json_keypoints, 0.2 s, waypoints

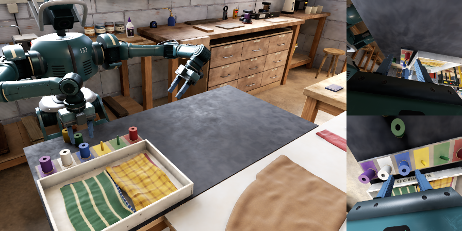R 501 -106 110, 0 0 -100, 0 100 0, 56. L 479 325 170, -7 -64 -76, 100 -10 0, 58. Base. Camera 1314 -293 651, -70 51 -50, 58 81 2
{"right": {"points": [501.1, -106.0, 230.4, 500.8, -143.6, 110.3, 500.5, -67.4, 110.6]}, "left": {"points": [487.2, 402.2, 261.2, 518.2, 321.2, 169.5, 440.2, 328.8, 169.9]}, "base": [0.0, 0.0, 0.000]}

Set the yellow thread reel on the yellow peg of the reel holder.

{"right": {"points": [499.3, -105.3, 229.7, 499.3, -143.4, 109.7, 498.6, -67.3, 109.7]}, "left": {"points": [487.2, 402.0, 261.5, 518.3, 321.0, 169.8, 440.3, 328.6, 170.1]}, "base": [0.1, -0.1, 0.000]}
